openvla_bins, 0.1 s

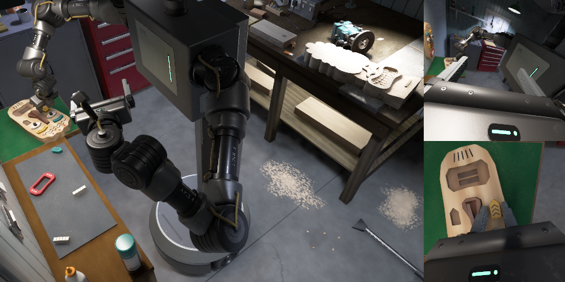R -765 -152 1507, -42 39 82, 54 -62 57, 31. L -267 -119 798, -30 -65 70, 95 -30 12, 110. Base. Camera 1056, 0 -68 -74

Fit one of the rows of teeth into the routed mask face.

129 124 122 128 128 128 85 128 128 128 128 128 128 255 128 128 128
